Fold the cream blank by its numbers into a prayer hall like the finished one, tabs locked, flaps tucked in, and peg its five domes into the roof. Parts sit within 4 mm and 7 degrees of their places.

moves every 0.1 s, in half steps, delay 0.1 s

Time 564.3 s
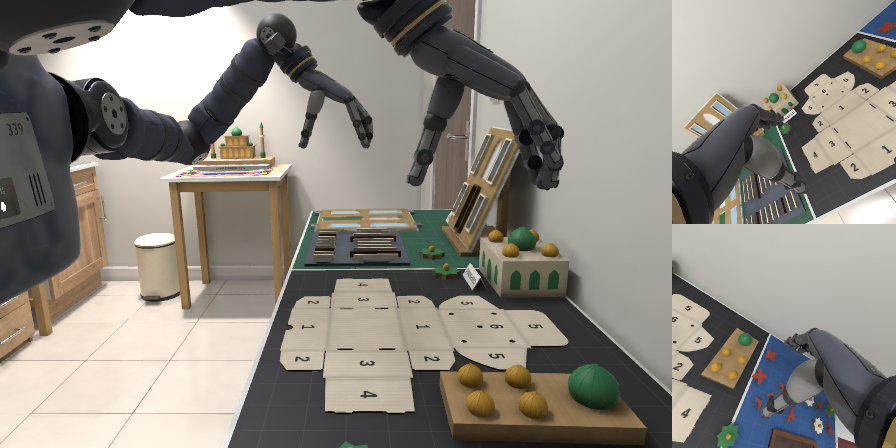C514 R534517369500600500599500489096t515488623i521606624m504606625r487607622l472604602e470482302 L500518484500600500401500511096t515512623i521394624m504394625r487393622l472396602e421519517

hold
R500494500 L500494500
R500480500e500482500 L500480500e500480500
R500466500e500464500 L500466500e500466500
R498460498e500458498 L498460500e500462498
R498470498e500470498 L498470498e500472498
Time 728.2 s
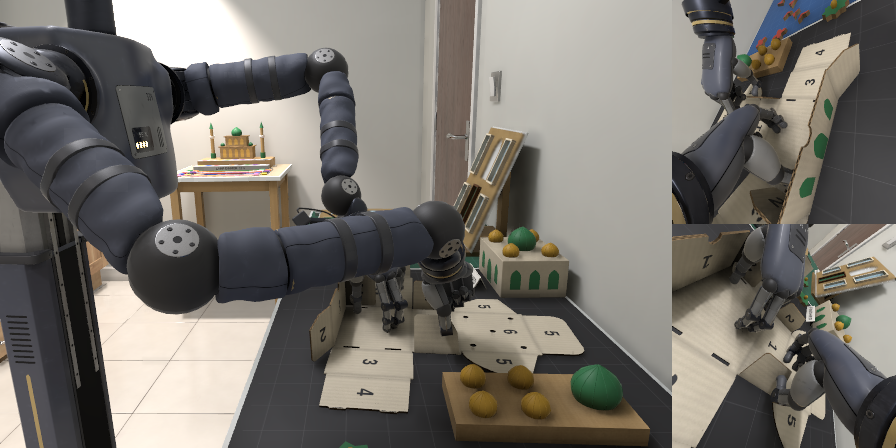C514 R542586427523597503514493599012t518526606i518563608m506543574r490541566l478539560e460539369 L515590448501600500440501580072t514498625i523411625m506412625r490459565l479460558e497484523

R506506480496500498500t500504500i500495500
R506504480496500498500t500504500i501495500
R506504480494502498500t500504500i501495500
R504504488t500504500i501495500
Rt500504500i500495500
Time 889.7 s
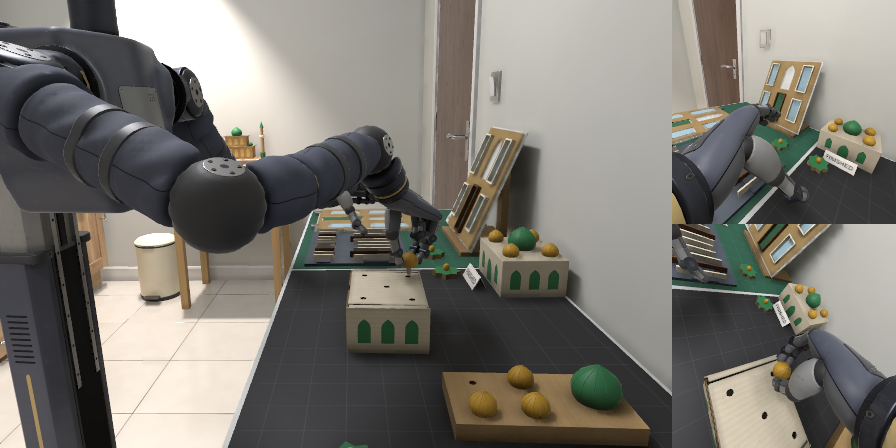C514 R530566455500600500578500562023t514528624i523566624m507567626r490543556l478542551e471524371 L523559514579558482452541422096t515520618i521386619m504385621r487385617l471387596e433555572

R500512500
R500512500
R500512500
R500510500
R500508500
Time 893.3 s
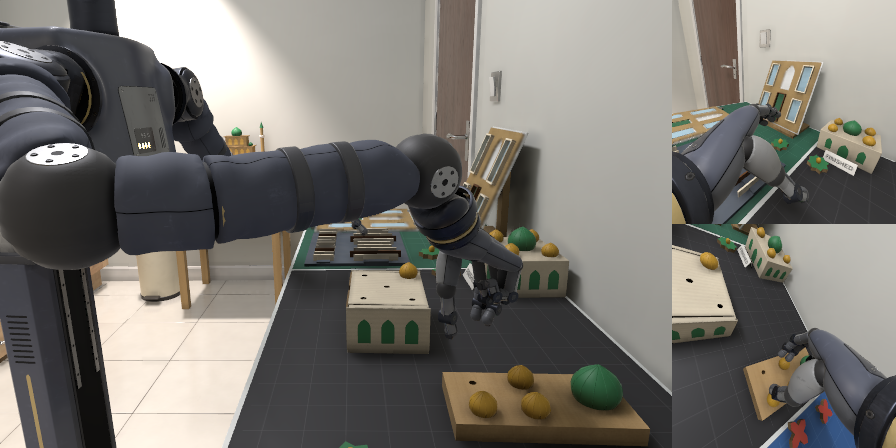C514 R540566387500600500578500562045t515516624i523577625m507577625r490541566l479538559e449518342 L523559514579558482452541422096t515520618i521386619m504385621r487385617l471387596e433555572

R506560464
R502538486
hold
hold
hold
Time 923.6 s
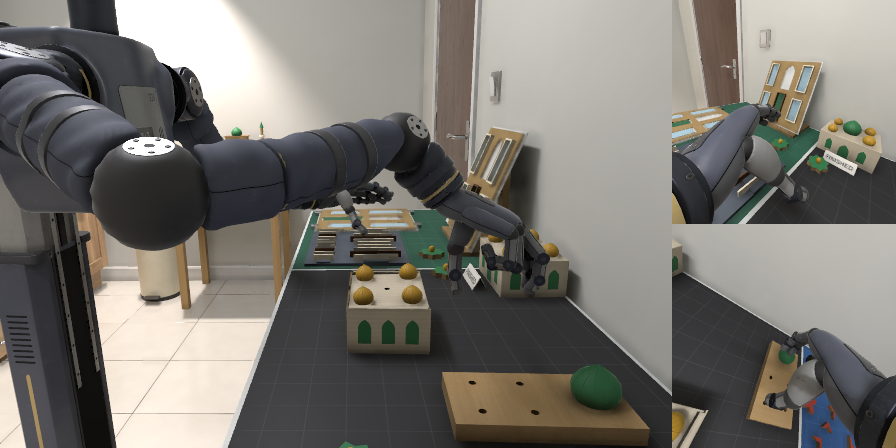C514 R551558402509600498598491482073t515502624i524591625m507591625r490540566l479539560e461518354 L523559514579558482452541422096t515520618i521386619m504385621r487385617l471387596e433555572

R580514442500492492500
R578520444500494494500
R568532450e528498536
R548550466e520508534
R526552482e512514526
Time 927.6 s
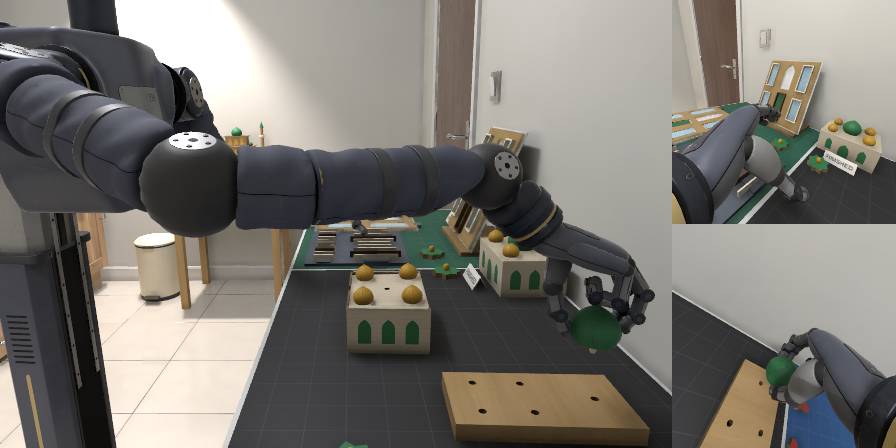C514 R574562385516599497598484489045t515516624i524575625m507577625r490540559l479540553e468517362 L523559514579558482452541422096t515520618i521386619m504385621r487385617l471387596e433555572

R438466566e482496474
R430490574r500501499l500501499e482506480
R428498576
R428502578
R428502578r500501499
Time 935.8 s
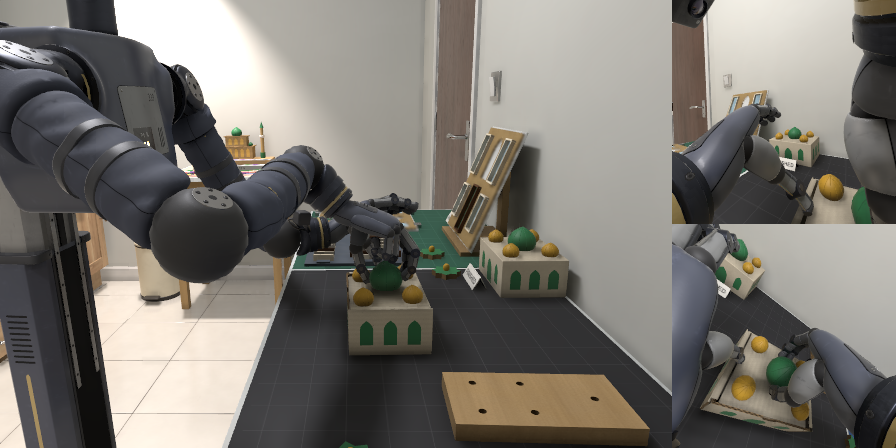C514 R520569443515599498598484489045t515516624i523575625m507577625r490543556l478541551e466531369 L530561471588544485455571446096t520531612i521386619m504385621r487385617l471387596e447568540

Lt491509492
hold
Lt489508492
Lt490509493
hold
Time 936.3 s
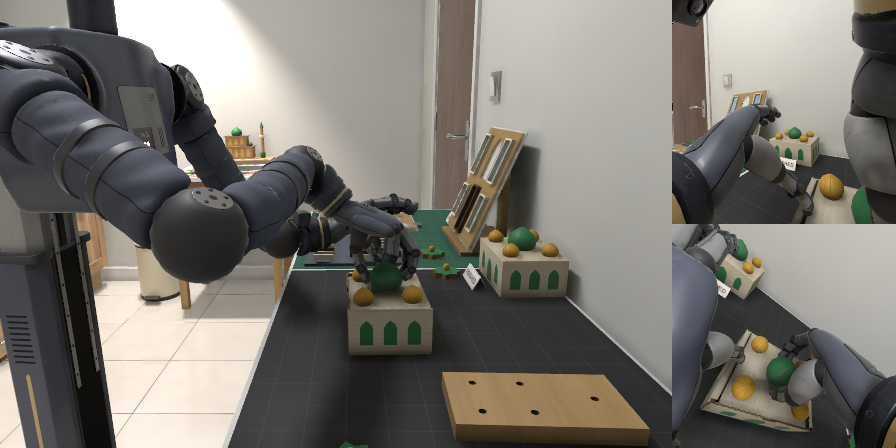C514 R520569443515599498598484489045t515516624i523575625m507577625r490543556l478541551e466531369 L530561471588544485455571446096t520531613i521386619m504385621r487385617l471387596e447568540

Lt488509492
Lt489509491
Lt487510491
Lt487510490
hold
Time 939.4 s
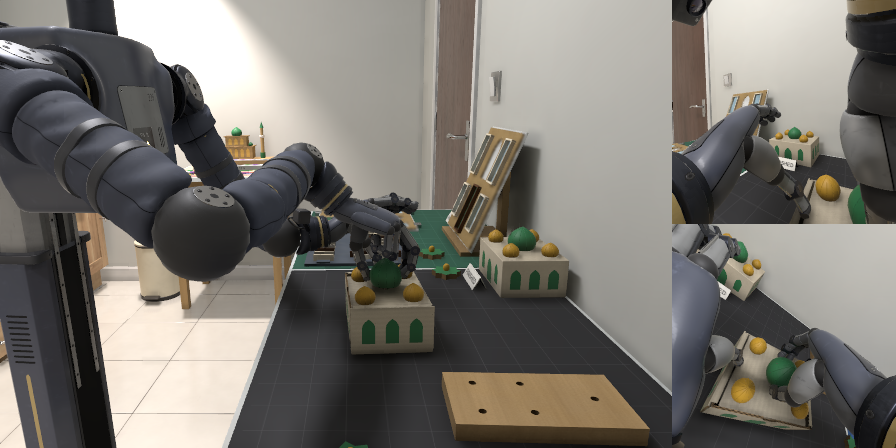C514 R520568444515599498598484489043t514516624i523573625m506576625r489543556l478542551e467531369 L530561471588544484455570445096t516532611i521386619m504385621r487385617l471387596e447568539

Rt504529493i498487497m500486496 Lt489510491
Rt504533491i498485496m500485495 Lt490510491
Rt504536490i498483496m500483495 Lt491509491
Lt493509492
Lt492509492
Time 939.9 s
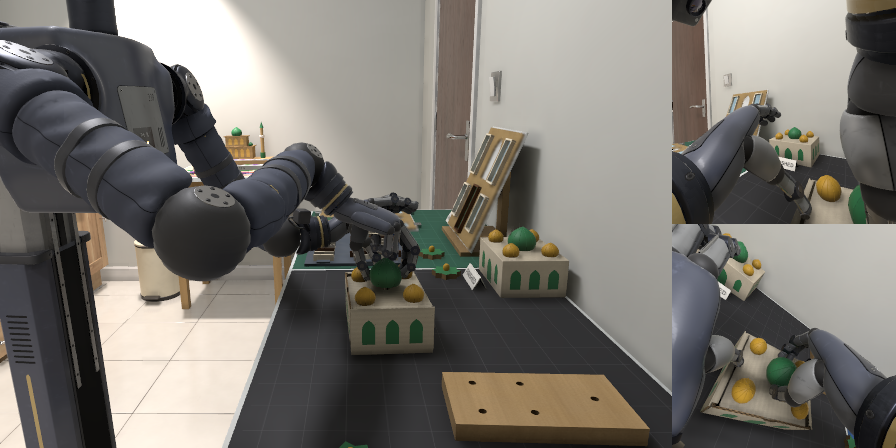C514 R520568444515599498598484489043t514516624i523573625m506576625r489543556l478542551e467531370 L530561471588545484455570445096t517533611i521386619m504385621r487385617l471387596e447568540

Ri499484496 Lt492508492
Lt493508492
Lt491509492
hold
Lt489508492
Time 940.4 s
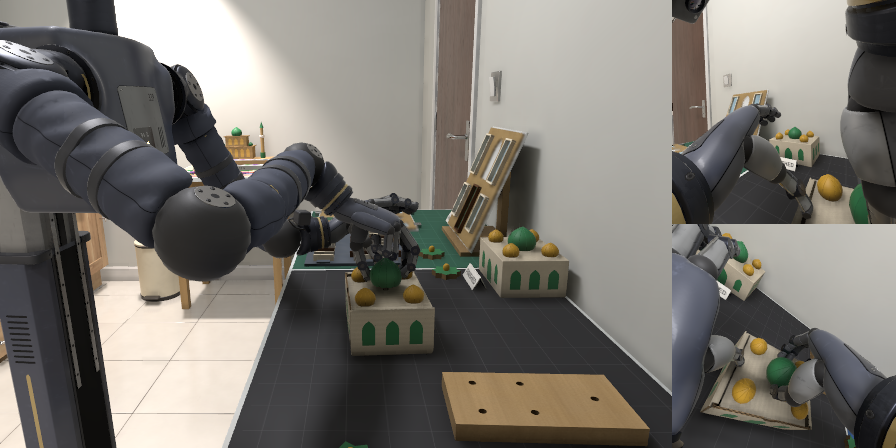C514 R520568444515599498598484489042t514516624i524573625m507576625r489543556l478542551e467531370 L530561471588545485455571446096t519533611i521386619m504385621r487385617l471387596e447568540

Lt490508492
Lt491509492
Lt491508493
Rt506535489 Lt494508493
Lt492507493
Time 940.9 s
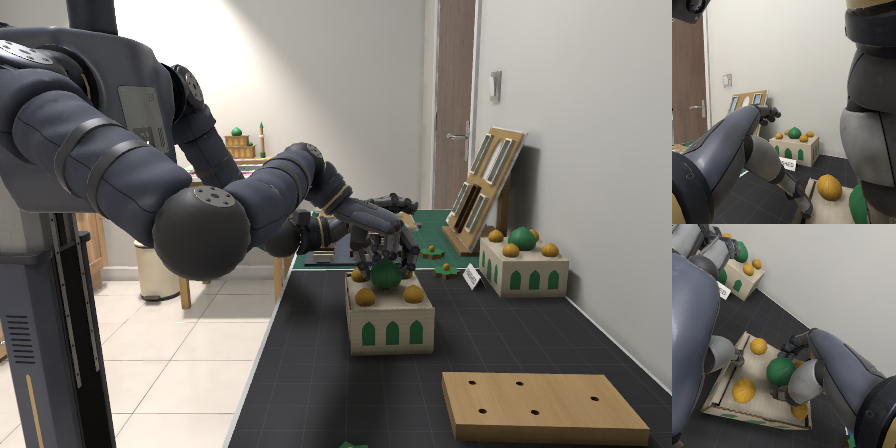C514 R520568444515599498598484489042t514517624i524573625m507576625r489543556l478542551e467531370 L530561471588545485455571446096t519533611i521386619m504385621r487385617l471387596e447568540

hold
Lt490507493
Lt491508493
Lt492509493
Lt494509493
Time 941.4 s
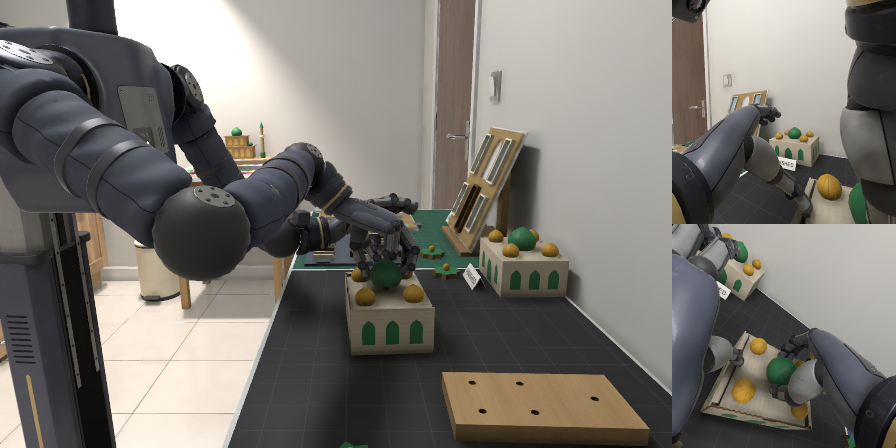C514 R520568444515599497598484489042t515517624i524573625m507576625r489543556l478542551e467531370 L530561471588545485455571446096t519532611i521386619m504385621r487385617l471387596e447568540

hold
hold
Lt495508493
Lt493508493
hold
Lt491508493
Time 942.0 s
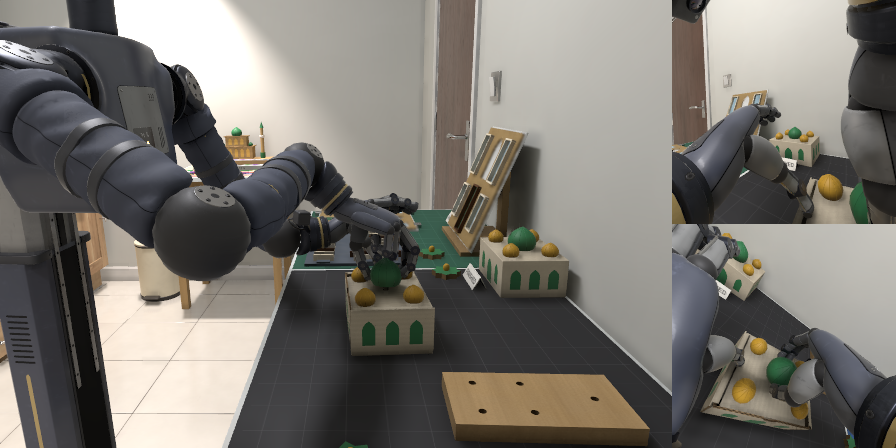C514 R520568444515599497598484489042t515517624i524573625m507576625r489543556l478542551e467531370 L530561472588545485455571446096t520533611i521386619m504385621r487385617l471387596e447568540

Lt490507493
Lt489508493
Lt490508493
Lt489508493
Lt491508493
Lt490508493
Lt492508493
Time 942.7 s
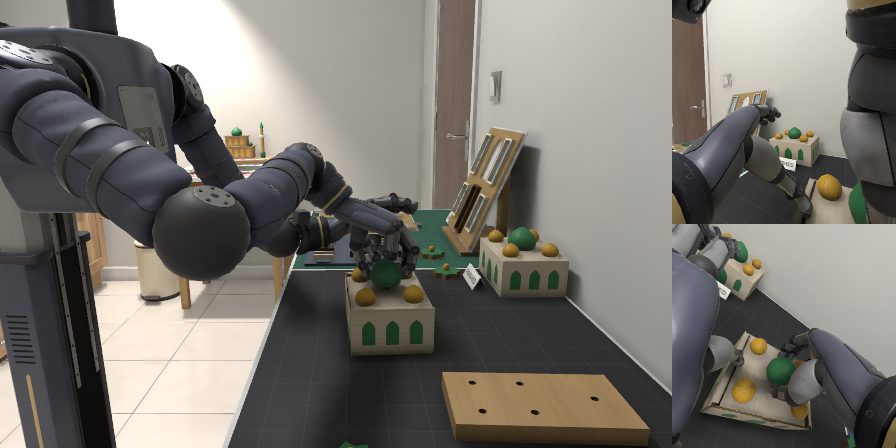C514 R520568444515599497598484489041t515518624i524573625m507576625r489543556l478542551e467531370 L529561471588545484455571446096t519533611i521386619m504385621r487385617l471387596e447568540

Lt491508493
Lt490507493
Lt490507493
Lt489507493
Lt490507494
Lt491507494
Lt492507494
Lt491507494
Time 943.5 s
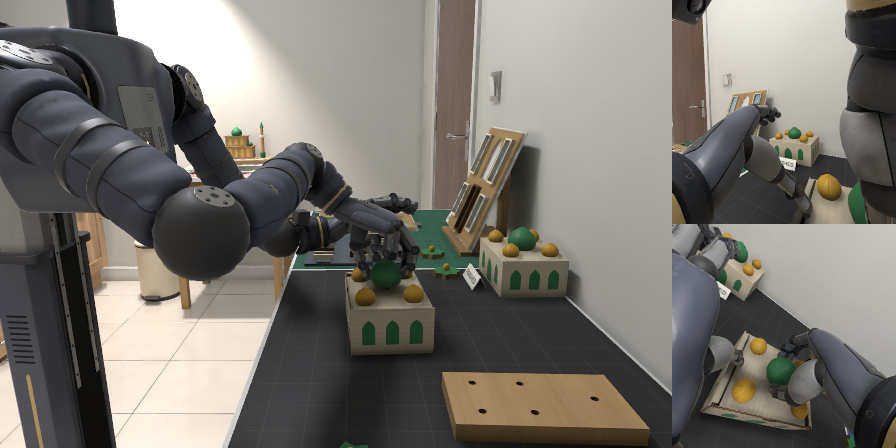C514 R520568444515599497598484489041t515518624i524573625m507576625r489543556l478542551e467531370 L529561471588545484455571446096t518532612i521386619m504385621r487385617l471387596e446568540

Lt493507494
Lt492506494
Lt493506495
Lt492506495
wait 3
Lt491506494
Lt492506495
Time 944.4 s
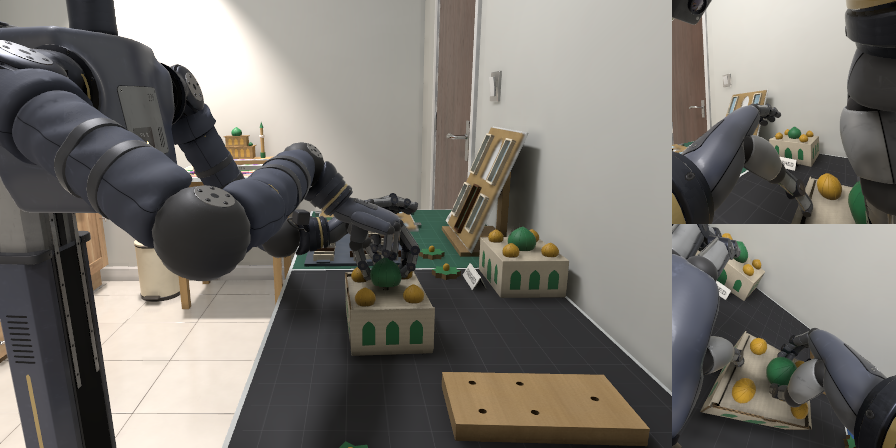C514 R520568444515599497598484489041t515518624i524573625m507576625r489543556l478542551e467531370 L529561471588545484454571446096t519532612i521386619m504385621r487385617l471387596e446568540

R502502500 L502502508
R500502498 L500482518t491506495
R500504496t504530492i498485496m499486496 L482480526508502506500
R498502494t502524494i498488497m499489497 L450494532512506516500t493502497e480490546
R496502496498500500500 L428516516514508524500t500492506e472496538
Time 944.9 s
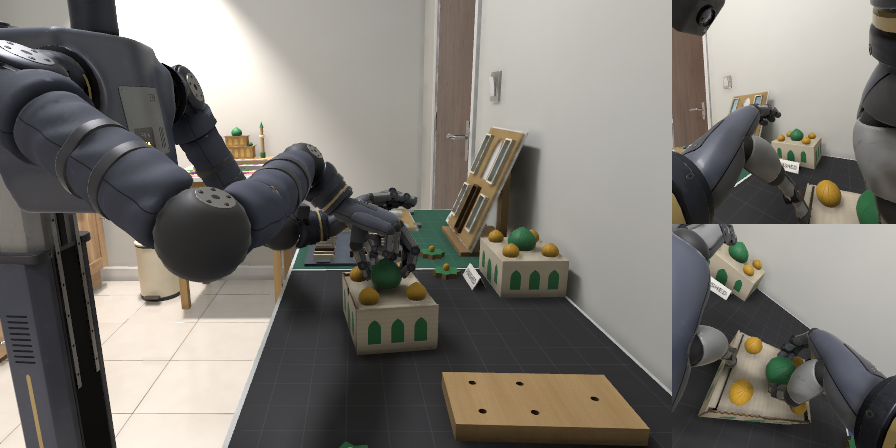C514 R520568443515599498598484489042t517518624i524573625m507575625r489543556l478542551e466531369 L528559474587547485453571448096t512537608i521386619m504385621r487385617l471387596e446568543

R496500500494500500500t501524494 L426530492514508528500t504488509e472506510
R500502502490500500500 L436538466514508528500t505488508e478514482
R502502504490500500500t500524495 L446542450514508528500t505493504
R500502504490500500500 L456548444514508528500t504495502
R500500504490500500500t500527493i499486497m500487497 L462552444514508528500
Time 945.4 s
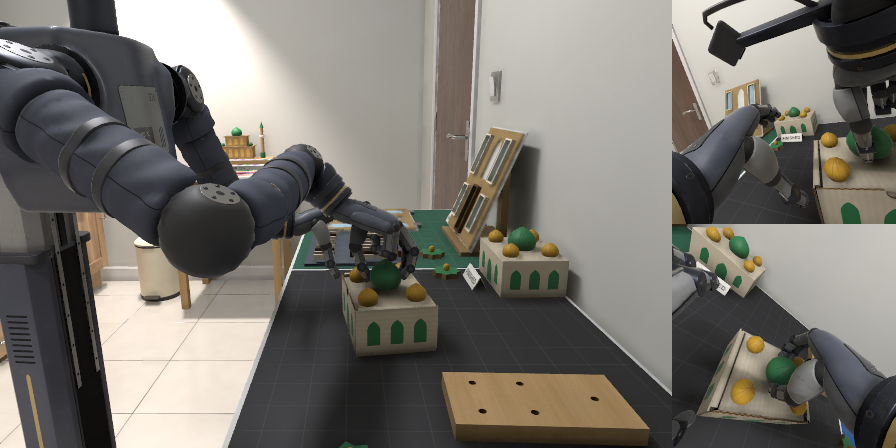C514 R520568443515599493598484490042t517517624i523574625m506576625r489543556l478542551e468530371 L512566472574566486435564459096t514525617i521386619m504385621r487385617l471387596e440569544

R500500504490500500500t501531491i499484496m500486496 L478550450512508526500t499498501
R500500506490500500500t501534490i499483496m500484495 L496548458510508522500
R500502504488500500500 L506534474506506514500
R500502504488500500500 L504516490502502506500
R498500506490500498500t502530492i498485497m500486496
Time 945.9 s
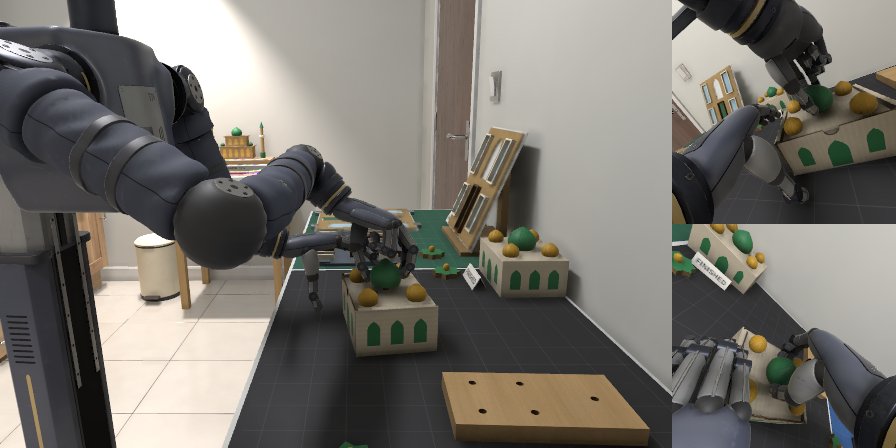C514 R520569444515597483598483491042t515518624i524573625m506576625r489543556l478542551e470530375 L505580459555583490419551471096t515521618i521386619m504385621r487385617l471387596e439572533

R498500504490500498500t502524494i498488497m500489497
R500500502492500500500
hold
Ri499488498
hold
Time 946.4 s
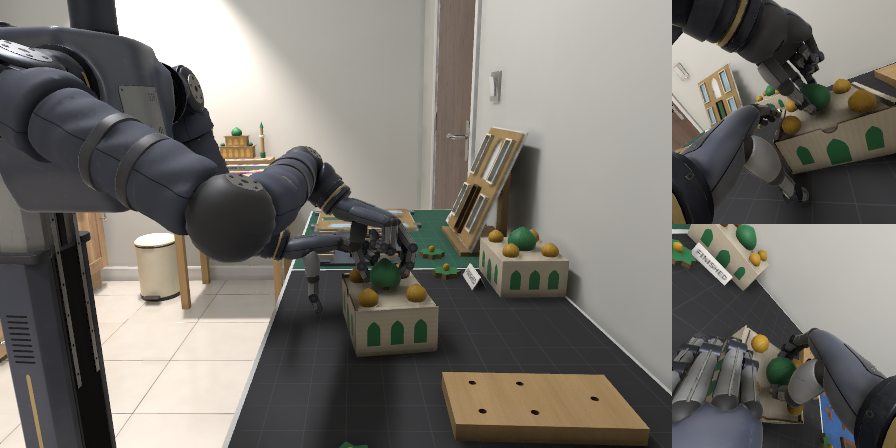C514 R520569444516596475598482492042t515517624i523573625m507576625r489543556l478542551e472529379 L505580459555583490418550471096t515521618i521386619m504385621r487385617l471387596e439572533

Rt503529493i498486497m499486496
Rt502527494i498487497m499487497 L500504500
Rt502524495i498488497m500488497 L500510500
L500514500
L500516500
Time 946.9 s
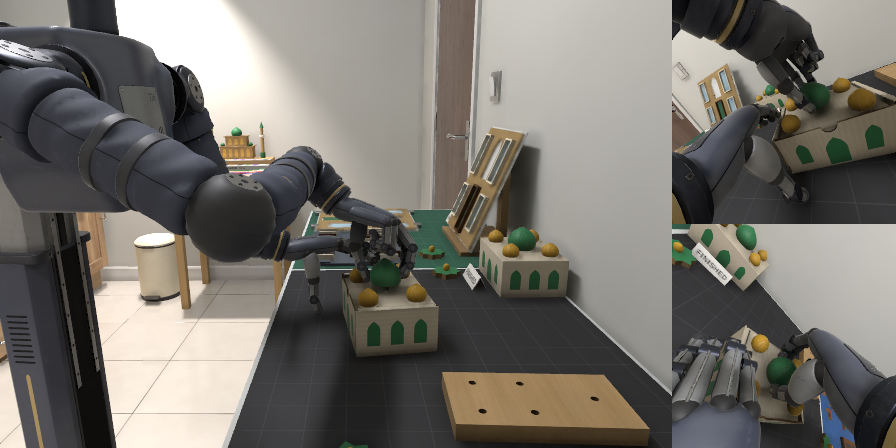C514 R520569444516596476598482492042t515517624i523573625m506576625r489543556l478542551e472529379 L505581459555583490418550471096t515521618i521386619m504385621r487385617l471387596e439572533

Rt502526494 L500512498
Rt503530492i499486497m499486496
Rt503533490i499484496m499485495 Li500503502
Rt503534490m499484495 Li500504502
Ri498483496 Li500505502
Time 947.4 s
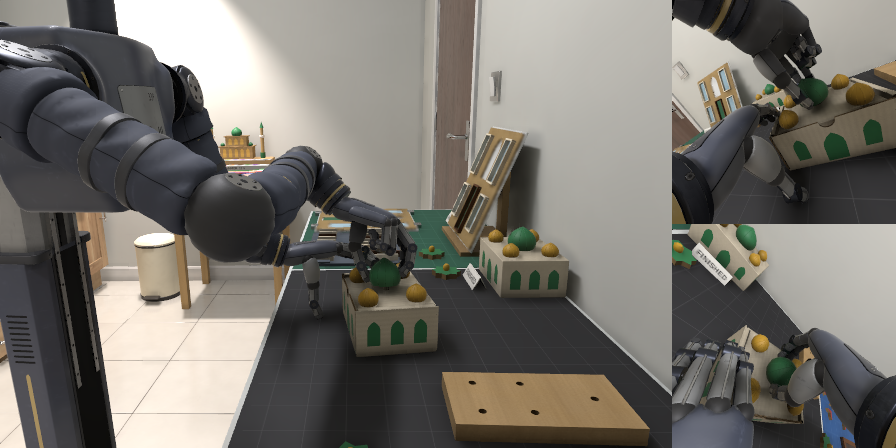C514 R520569444516596476598482492042t515517624i524573625m506576625r489543556l478542551e472529379 L505583458555583490419551471096t515521618i521383618m504385621r487385617l471387596e438573533

Ri498484496m500484495
Rt502525495i498488498m500488497l500501499 L500506500500500506500i500506503
Rt502524495 L498506500498500512500
L498506498496502516500i499507503
Ri499488497l501500500 L498508498496502516500i499509504
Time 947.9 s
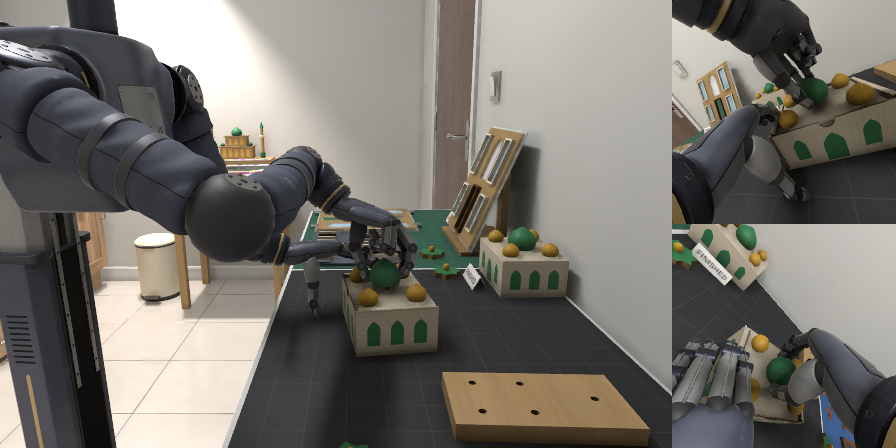C514 R520569444516596476598482492042t515517624i523573625m506576625r489543555l478542550e472529378 L505583458553584489418548471096t515521618i522382618m504385621r487385617l471387596e438573533

L498508500498500514500i499510504
L500510500i499511505
Li498513505
Li498514506
Rt502529493i498486497m500486496 Li498515506
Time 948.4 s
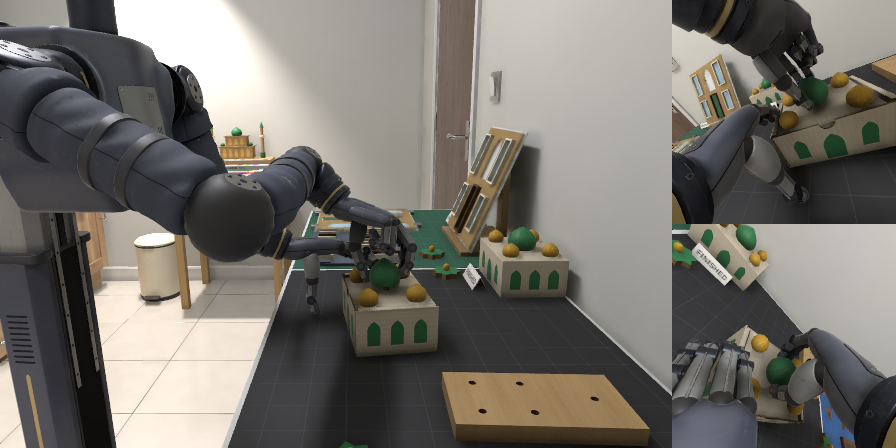C514 R519569444516596476598482492042t515517624i524573625m506576625r489543555l478542550e472529378 L504582458549587488415543470096t515521619i522381617m504385621r487385617l471387596e438573532

R502502498t503533490i498484496m500484495
R502502492t503534490i498483496 Li497516506
R504500492t502526494i499488498m500488497 Li497517506
R504498494t502524495
R502496496t501527493i498486497m499487496 Li497518506
R502494496t502531491i498484496m499485495
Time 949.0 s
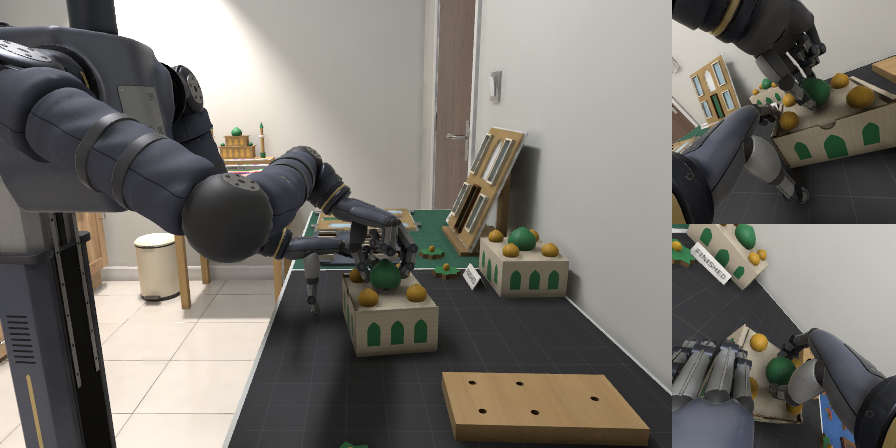C514 R520568444516596476598482493042t516517624i524573625m507576626r489543555l478542550e471529378 L504582458549586488415544470096t515521619i522383618m504385621r487385617l471387596e438573532

Rt502534490i498483496m499483495 Li498519506
hold
Rt501534490 Li498519507
Li498519507
Li497520507
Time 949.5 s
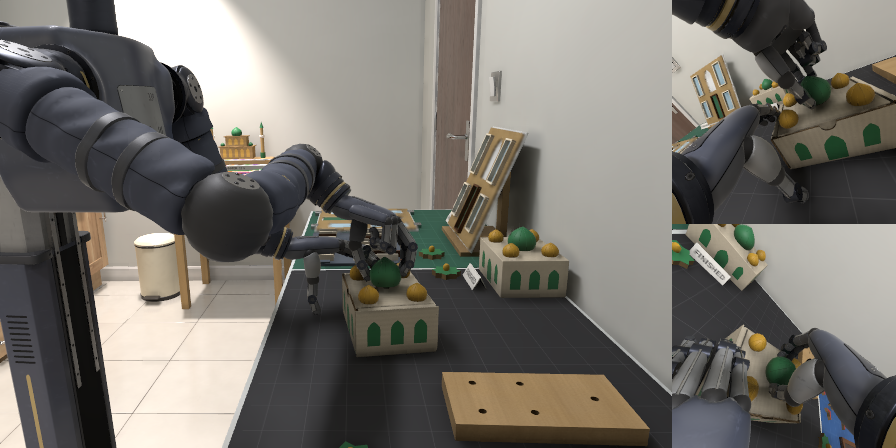C514 R520568443516596476598482493042t516518624i524573625m506576626r489543555l478542550e472529377 L505582458549586488415544470096t515521619i521384618m504385621r487385617l471387596e438573532

hold
R502500498 Li497521506
R502498500 L498512500
R502498504 L498504500e508498500
R500498502508500500500e500494494 L498496500i498520506
R500498494520500502500t501530492i498485496m500485495 L498488502
R502498488528500504500t501524494i498488497m500488496 L492486508
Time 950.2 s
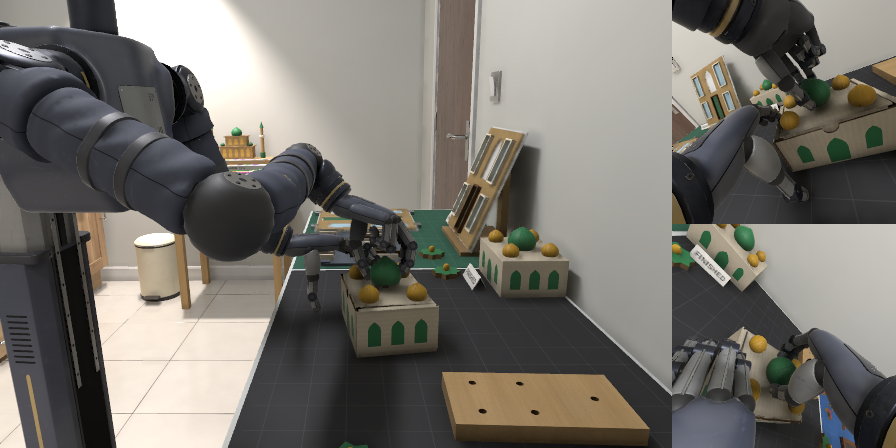C514 R520567444516596478598482492041t515518624i524573625m506576626r489543555l478542550e472528377 L505580458548587488415543470096t515520619i520390621m504385621r487385617l471387596e440572532

R500500486530500504500 L484488518i499510502
R502500490522500502500 L478490526i499503500
R500504498i499489498 L478490528i500494498
R500506500 L486492520i501485496
R500508500502500500500 L494496510i502486496
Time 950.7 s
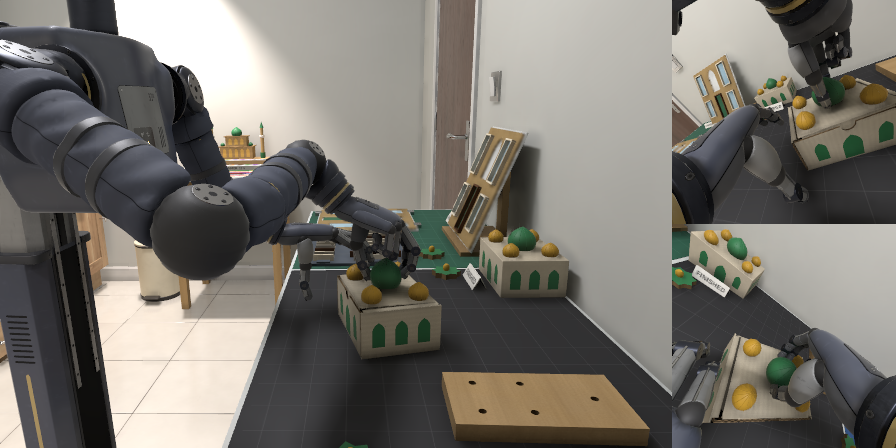C514 R520567442513599497598486489042t514517624i524573625m507576625r489543555l478542550e466530369 L501577463546588488414541470096t515520619i519401624m504385621r487385617l471387596e438572536

Li502490497
hold
hold
hold
R500502502t503524495
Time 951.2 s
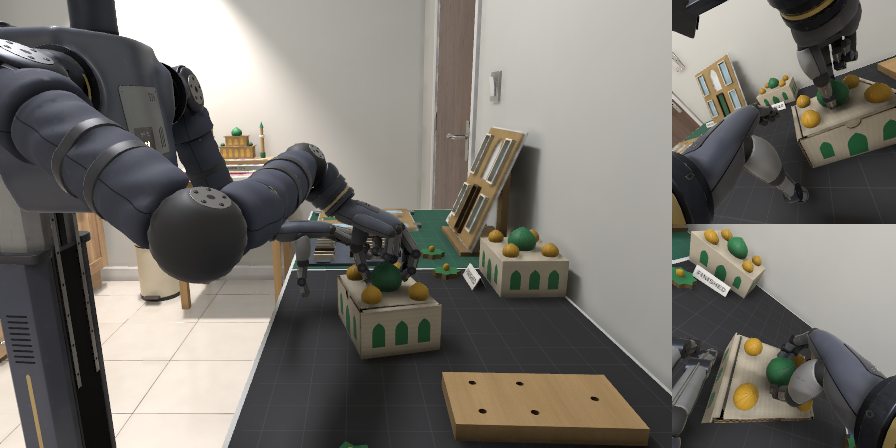C514 R520568442513599498598487489042t514517624i524573625m507576625r489543555l478542550e466531368 L500576464546588488414541470096t515520619i521386620m504385621r487385617l471387596e437572537

Rt502518496i499491498m500491497
R500502500t501506499i499497499m500497499
Rt500499500i500501500m500501500
Rt500498500i500502500m500502500
Rt500498500i500503500m500503500
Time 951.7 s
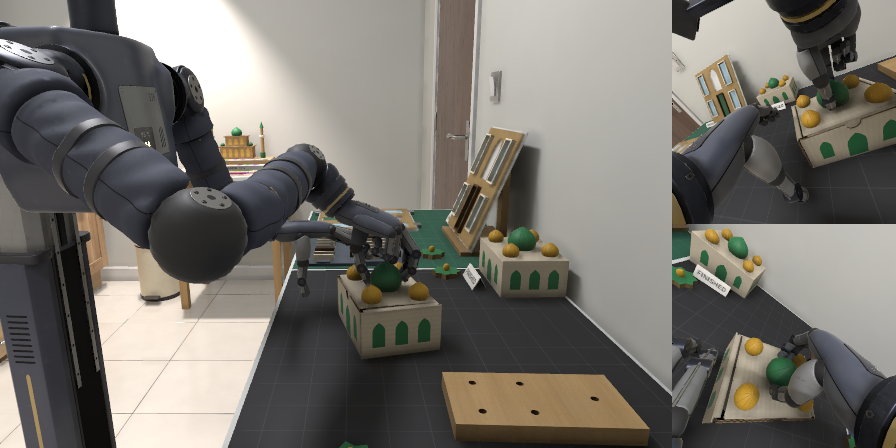C514 R520569442513599498598487489046t514515624i524574625m507577625r489543555l478542550e466531368 L500576464546588488414541470096t515520619i521386620m504385621r487385617l471387596e437572537

Rt500497500i500504500m500504500
Rt500490500i500512500m500511500r500498504l500500503
Ri500511500m500508500r501496505l500498503
Rt501494500r500499505l501497506
Rt501499500r500500503l500499503
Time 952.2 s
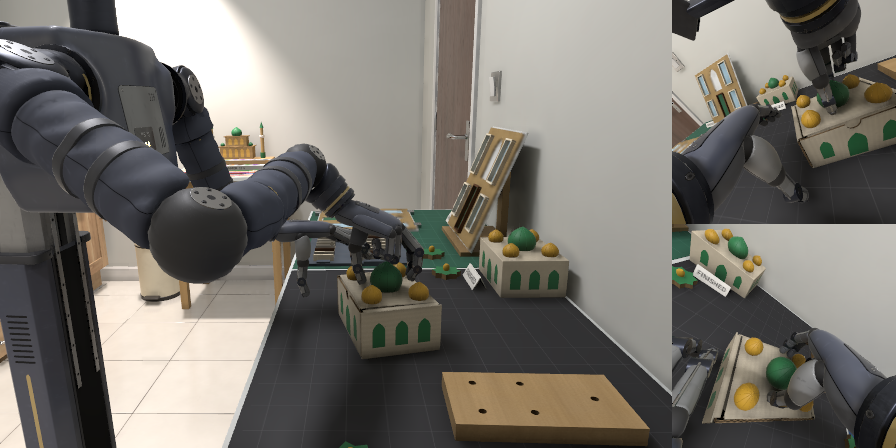C514 R520569442513599498598487489066t514505624i524587625m507588625r490540559l478541553e466531368 L500576464546588488414541470096t515520619i521386620m504385621r487385617l471387596e438572537

R500496500r500500502l501498503
R500480500r500500502l501499503
R498460498r500500502
R492436484r500500502
R484420468r500500502l500500502e502458470
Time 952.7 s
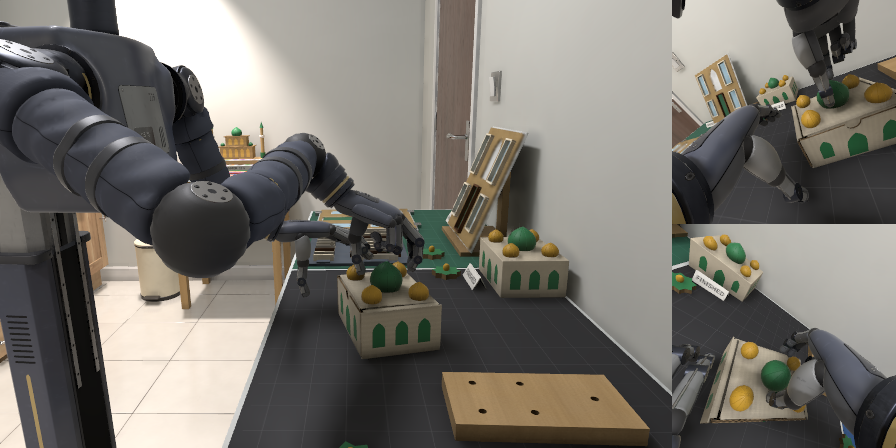C514 R520563442513599498598487489067t515505624i524588625m507588625r490541563l479539558e467529368 L500576464546588487414541470096t515520619i521386620m504385621r487385617l471387596e438572537

R474428442r500500502
R464446422
R460462410
R458468408
R458472408e426466420
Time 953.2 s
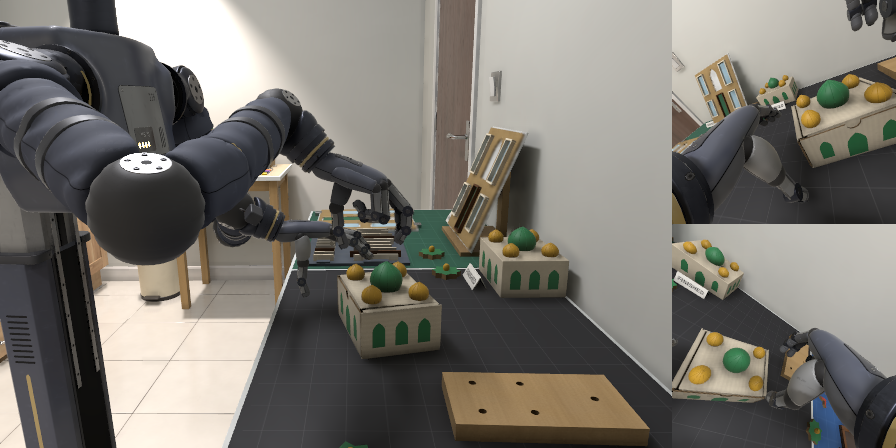C514 R513548426514599498598486489067t515505624i524588625m507588625r490541566l479539560e460521353 L500576464546588487414541470096t515520619i521386620m504385621r487385617l471387596e437572537

R460472414e422462426
R468476426e428468442
R474482444e442476460
R486490470
hold
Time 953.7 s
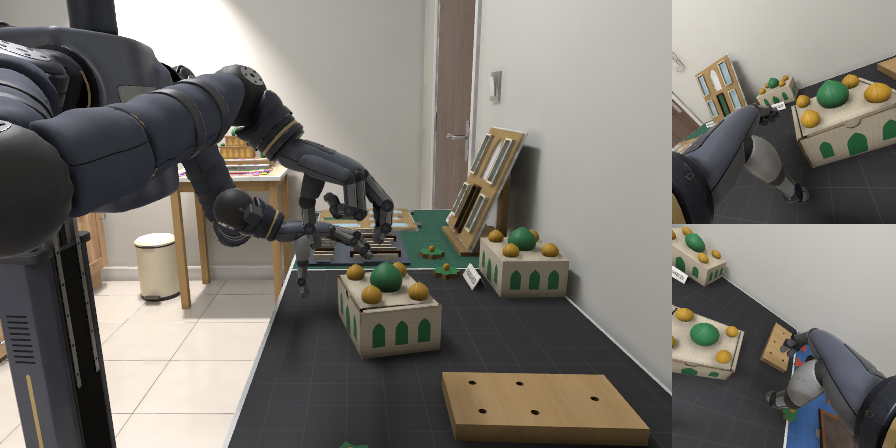C514 R503541404514599498598486489067t515505624i524588625m507588625r490541566l479539560e441513336 L500576464546588488414541470096t515520619i521386620m504385621r487385617l471387596e437572537

hold
hold
hold
hold
R500500498
hold
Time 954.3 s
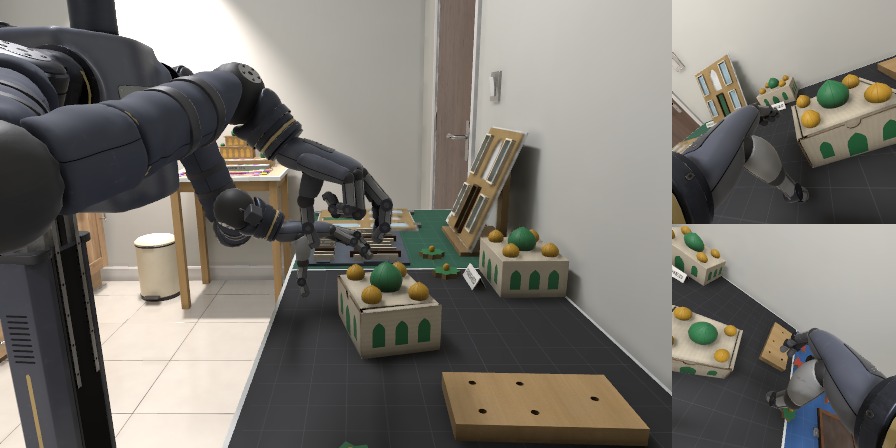C514 R503541404513599498598486489067t515505624i524588625m507588625r490541566l479539560e439513335 L500576464546588488414541470096t515520619i521386620m504385621r487385617l471387596e438572537

hold
hold
L492472534
L486444566e484492546
R498500502 L486432586e474490554
L490440582e480486554
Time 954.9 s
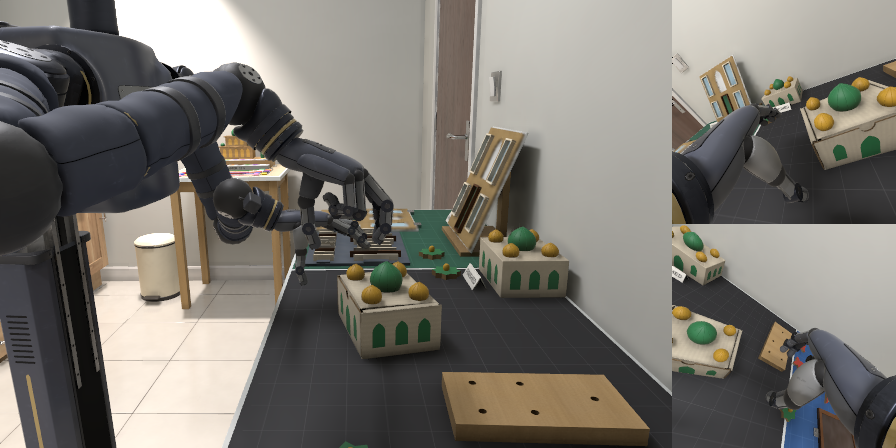C514 R503541404513599498598486489067t515505624i524588625m507588625r490541566l479539560e439512335 L499571471546588487414541470096t515520619i521386620m504385621r487385617l471387596e436571542

L494464552
L498488518
hold
hold
hold
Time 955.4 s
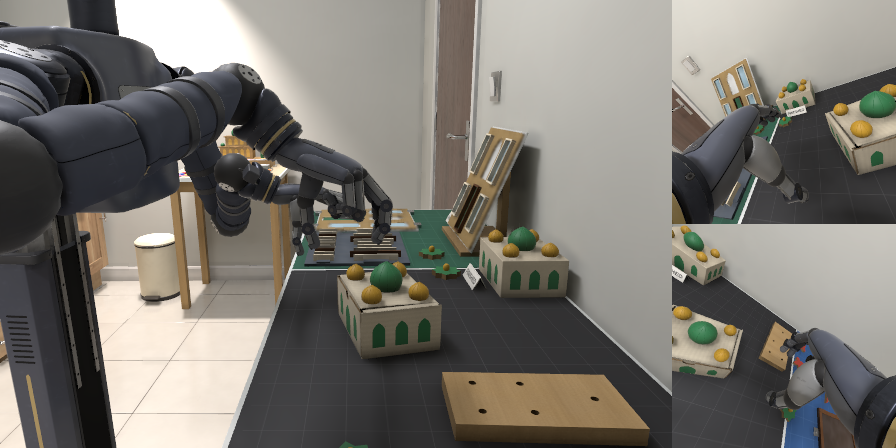C514 R503541404513599498598486489067t515505624i524588625m507588625r490541566l479539560e439513335 L497563482546588487414541470096t515520619i521386620m504385621r487385617l471387596e433569550

R500496500
R500490500e500488500 L500502500e494488506
R500482500e500480500 Le490478510
R500476500e500474500 L500502500e486472512
R500472500e500472500 Le486468512
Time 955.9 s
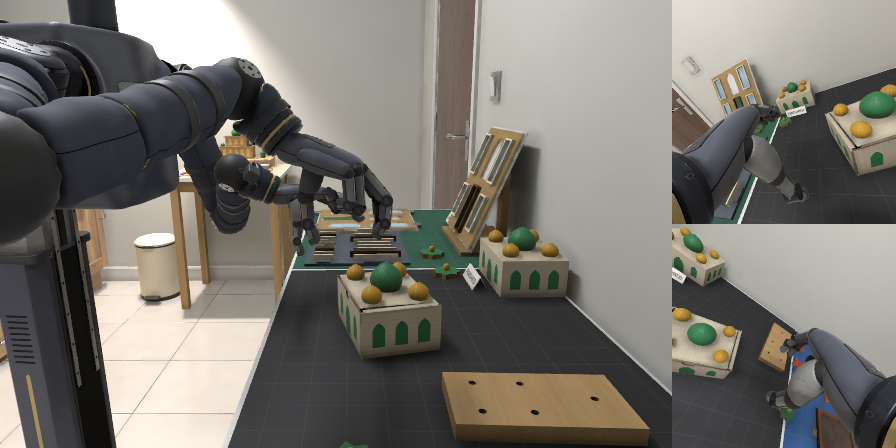C514 R503539404513599498598486489067t515505624i524588625m507588625r490541566l479539560e439510335 L497563482546588488414541470096t515520619i521386620m504385621r487385617l471387596e433567551

R500466500e500466500 Le484462514
R500462500e500462500 Le484458514
R500460500e500460500 Le484456512
R500458500e500458500 Le484456512
R500458500e500458500 Le486456510
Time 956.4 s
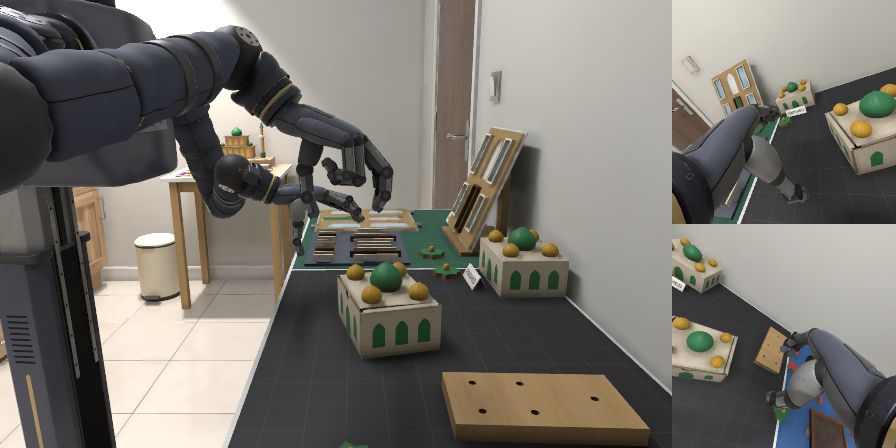C514 R503530404513599498598486489067t515505624i524588625m507588625r490541566l479539560e439501335 L497563482546588488414541470096t515520619i521386620m504385621r487385617l471387596e429557554

R500460500e500460500 Le488456510
R500464500e500462500 L500500500e490460508
R500468500e500466500 Le492466504
R500472500e500472500 L500498500e492472504
R500478500e500480500 Le494478502
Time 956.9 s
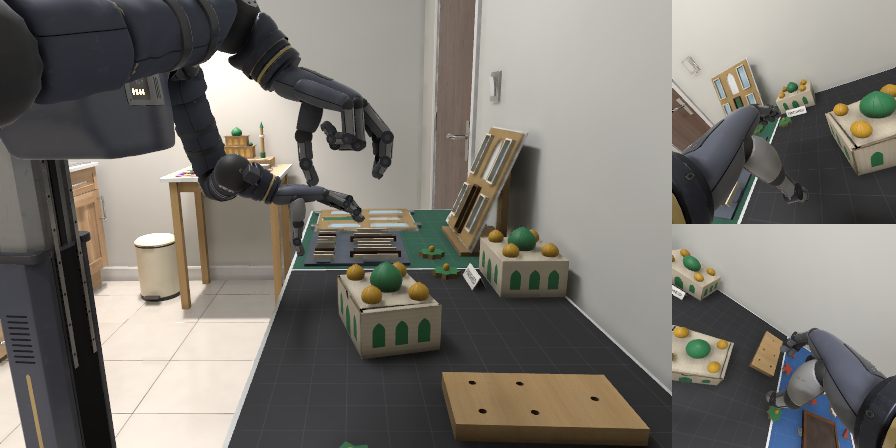C514 R503520404513599498598486489067t515505624i524588625m507588625r490541566l479539560e439491335 L497563482546588488414541470096t515520619i521386620m504385621r487385617l471387596e426546556

R498486500e500486502
hold
R500498500
hold
hold
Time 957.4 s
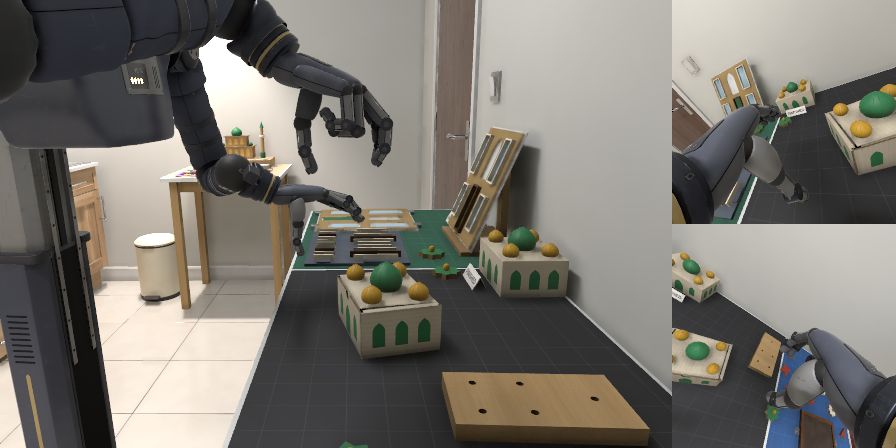C514 R503517404513599498598486489067t515505624i524588625m507588625r490541566l479539560e439488335 L497563482546588488414541470096t515520619i521386620m504385621r487385617l471387596e425542556

hold
L498478538
L496458572
L496458578
L496468560
L498482532
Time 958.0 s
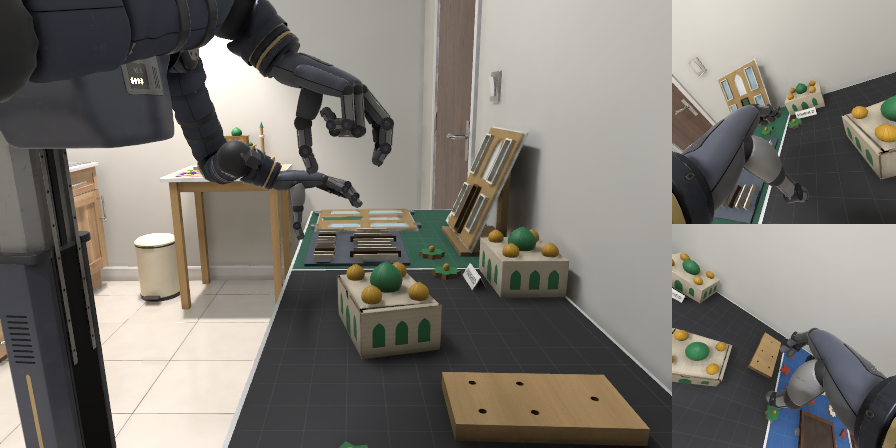C514 R503517404513599498598486489067t515505624i524588625m507588625r490541566l479539560e439488335 L496556493546588487414541470096t515521619i521386620m504385621r487385617l471387596e424536567

hold
hold
hold
hold
hold
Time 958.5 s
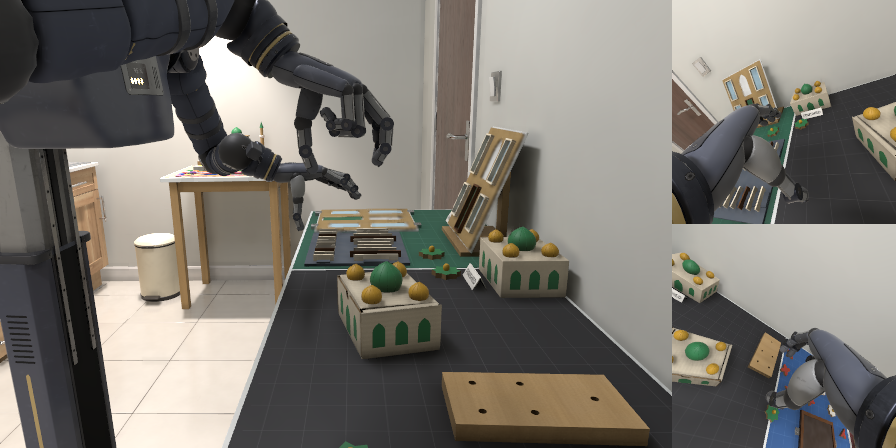C514 R503517404513599498598486489067t515505624i524588625m507588625r490541566l479539560e439488335 L496554497546588487414541470096t515521619i521386620m504385621r487385617l471387596e423532571

hold
hold
hold
hold
hold
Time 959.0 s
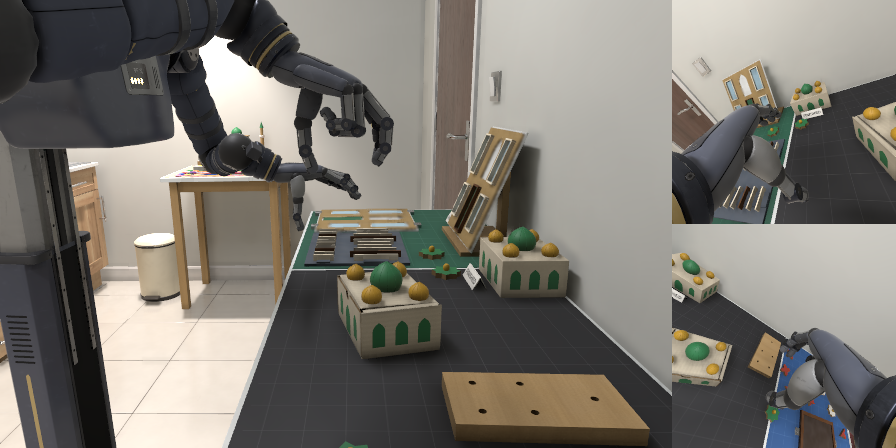C514 R503517404513599498598486489067t515505624i524588625m507588625r490541566l479539560e439488335 L496554497546588488414541470096t515521619i521386620m504385621r487385617l471387596e423532571

hold
hold
hold
hold
hold
